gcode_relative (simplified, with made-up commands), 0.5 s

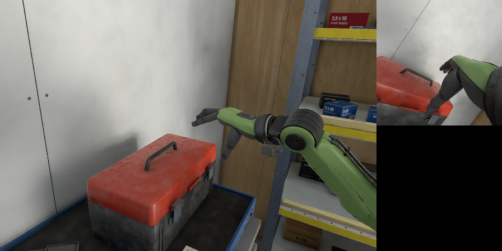R 568 -256 245, 63 -9 -77, 76 -11 64, 96, tips 15 -12 123, 21 106 124, 4 106 125, -12 107 122. Camera 304 267 489, 50 -80 -33, -84 -55 4

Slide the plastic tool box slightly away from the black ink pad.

M2
